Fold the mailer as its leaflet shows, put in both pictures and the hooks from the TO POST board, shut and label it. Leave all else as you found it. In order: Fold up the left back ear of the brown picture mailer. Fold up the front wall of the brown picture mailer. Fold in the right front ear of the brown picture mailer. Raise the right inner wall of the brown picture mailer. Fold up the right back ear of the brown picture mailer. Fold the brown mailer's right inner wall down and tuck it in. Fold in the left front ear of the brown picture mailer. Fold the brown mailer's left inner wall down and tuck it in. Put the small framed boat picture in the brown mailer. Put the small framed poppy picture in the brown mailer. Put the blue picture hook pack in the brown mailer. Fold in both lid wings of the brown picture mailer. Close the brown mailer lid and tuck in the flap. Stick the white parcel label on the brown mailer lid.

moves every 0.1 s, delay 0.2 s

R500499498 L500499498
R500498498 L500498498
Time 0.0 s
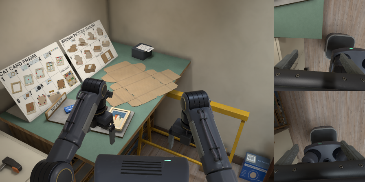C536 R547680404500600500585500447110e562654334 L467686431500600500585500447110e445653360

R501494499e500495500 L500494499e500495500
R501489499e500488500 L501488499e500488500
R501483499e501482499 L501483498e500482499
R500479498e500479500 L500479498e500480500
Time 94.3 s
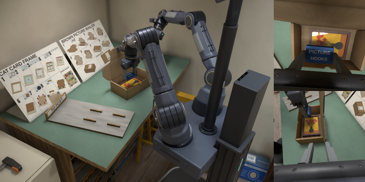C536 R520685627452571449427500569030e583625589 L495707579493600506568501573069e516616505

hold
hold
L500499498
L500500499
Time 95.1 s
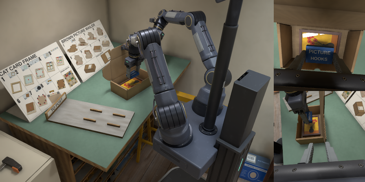C536 R520685627452571449427500569030e583625589 L497711582493600506568500573069e516619509

L500526499
L501522498
L500515498
L500509498500500500514
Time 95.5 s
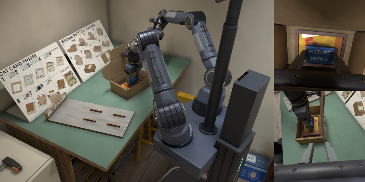C536 R520685627452571449427500569030e583625589 L497722583493600506568500573069e515623513

L500504499
hold
hold
hold
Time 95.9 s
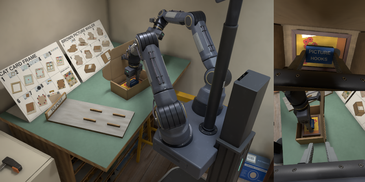C536 R520685627452571449427500569030e583625589 L497725582493600506568500573077e515624514

hold
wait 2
L500490498
L500479498
L501465497
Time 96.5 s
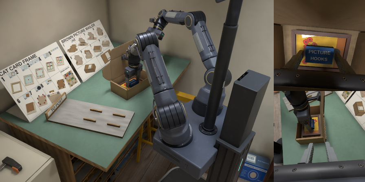C536 R520685627452571449427500569030e583625589 L497724582493600506568500573083e515623514

L500458495502502500460
L492462489506510500460
L483470483510519500460
L478479479512525501500
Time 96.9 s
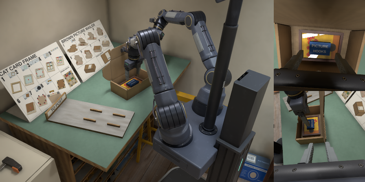C536 R520685627451571449427500569030e583625589 L496708581494599510573497568083e515616505

L477484478514527501461
L479487479514527500500
L480487479514527500500
L480487479514528501500
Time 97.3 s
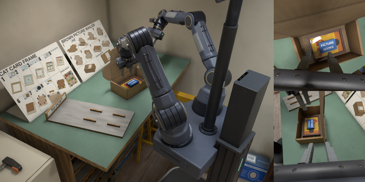C536 R520685627452571449427500569030e583625589 L486701572501595531593488534040e503610486

L480487479514528501500
L481487479514528501500
L481487478514528501500
L480486477515528501500
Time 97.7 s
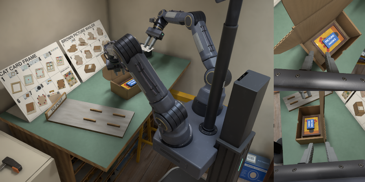C536 R520685627452571449427500569030e583625589 L478695564516587546599486492030e492612469

L480486477515528500500
L478486477514529500500
L475486480514528501500
L470489493511521501500
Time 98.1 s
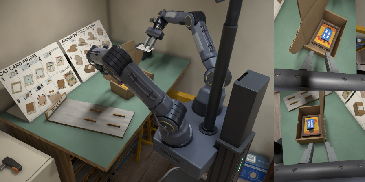C536 R520685627452571449427500569030e583625589 L469689554537577553587492450030e482619458

L466491505507514500500
L472495512503507500500
L483497512
L493498506
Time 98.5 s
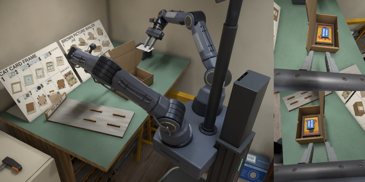C536 R520685627452571449427500569030e583625589 L455686555549571551573499432030e473629462

L498499501
hold
hold
hold
hold
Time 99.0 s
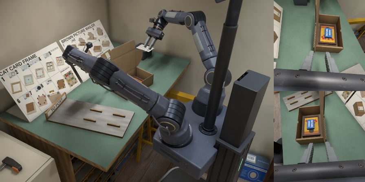C536 R520685627452571449427500569030e583625589 L453685556548571551573500432030e472631464

L502499500
hold
hold
L501500500
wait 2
Le501498503
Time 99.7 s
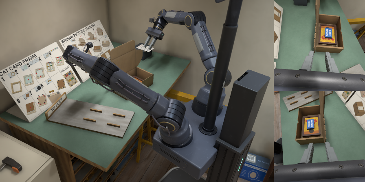C536 R520685627452571449427500569030e583625589 L454686557548571552573500432030e472631464

Le505494508
Le509491512
Le510491513
Le510491514
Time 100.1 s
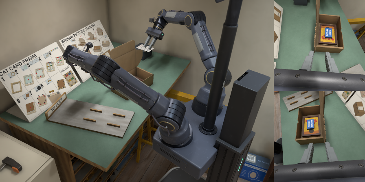C536 R520685627452571449427500569030e583625589 L454686557548571551573500432030e474628467

Le510491514
Le509493514
Le510494515
Le510495515
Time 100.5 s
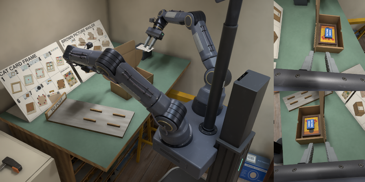C536 R520685627452571449427500569030e583625589 L454686557548571552573500432030e479624472

hold
hold
hold
R496502500 L499502503
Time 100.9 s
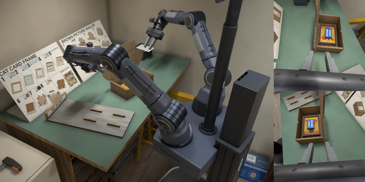C536 R520685627452571449427500569030e583625589 L454685557548571552573500432030e482622476

R491505501499500499500 L499505508500500499500
R486509501499499499500 L500509513
R485511499 L502512515499500499500
R487512495500500500500 L506512513
R491512491 L509512510e501504511
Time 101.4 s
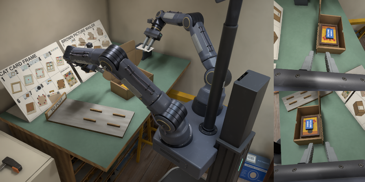C536 R515688627453571447427502568030e579630591 L453688561549570551573499432030e480626480

R493511490 L509511507
R495508492500500500470 L507508505500500500470
R497504495 L504504503
hold
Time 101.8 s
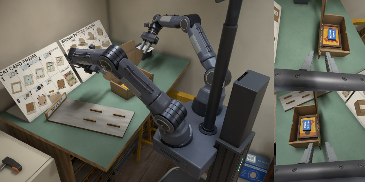C536 R511694624453571448427502568030e578630590 L456694565549571551573498432030e480627483

hold
hold
hold
R502499499500501500500 L501499498500499500500
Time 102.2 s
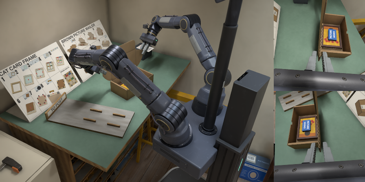C536 R510694624453571447427502568004e577630590 L457694566549571551573498432003e480627483

R503499497500506500500 L502499497500494500500
R505499495500512500500 L505499495500488500500
R506499493500517500500 L507499494500483501500
R507499491500521500500e516472478 L509499494500478501500
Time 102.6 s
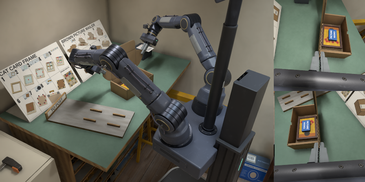C536 R511694623450571451431502573002e580626588 L457694566546571554577498436002e482624480

R507499490501525500500 L511499495500475500500
R506499488501527500500 L512499495500473500500
R505499487500528500500 L513499496500472500500
R504499486500529499500 L514499497500471500500
